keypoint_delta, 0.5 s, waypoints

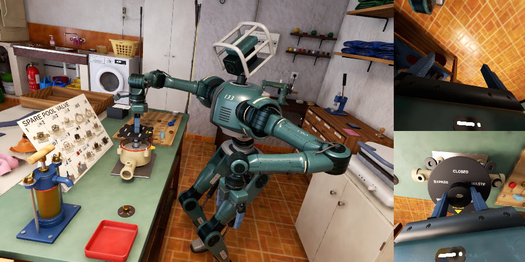R -221 427 989, 0 100 0, -30 0 95, 50. L 183 584 674, 0 100 0, 43 0 -90, 110. Base. Camera 1437, 5 38 92, 99 -12 0

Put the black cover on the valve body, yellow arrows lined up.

R500543501497500508504501488 L500500500 B500500500
